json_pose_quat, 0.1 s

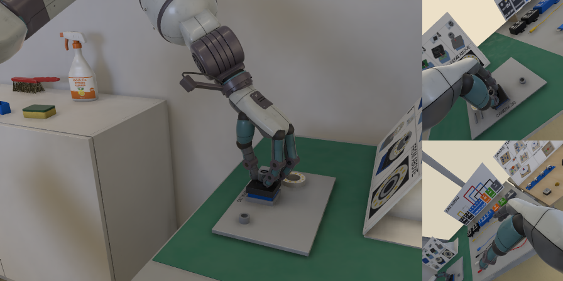R 700 -41 282, -9 93 -36, 93 -5 -36, 119, tips 21 -14 152, 30 130 154, 6 130 155. L 479 633 64, -1 1 -100, -97 -26 1, 15, tips 21 -39 153, 34 -73 154, 8 -75 154. Camera 942 123 406, -72 59 -37, 64 76 -4
{"right": {"position": [0.700, -0.041, 0.282], "rotation": [0.487, -0.664, -0.488, -0.290], "gripper": 0.119, "thumb": [0.021, -0.014, 0.152], "index": [0.030, 0.130, 0.154], "middle": [0.006, 0.130, 0.155]}, "left": {"position": [0.479, 0.633, 0.064], "rotation": [0.002, -0.794, 0.608, 0.007], "gripper": 0.015, "thumb": [0.021, -0.039, 0.153], "index": [0.034, -0.073, 0.154], "middle": [0.008, -0.075, 0.154]}}

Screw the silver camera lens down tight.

{"right": {"position": [0.701, -0.041, 0.282]}, "left": {"position": [0.480, 0.634, 0.063], "rotation": [0.001, -0.738, 0.674, 0.001], "gripper": 0.000, "thumb": [0.022, -0.050, 0.150], "index": [0.033, -0.067, 0.153], "middle": [0.008, -0.071, 0.152]}}
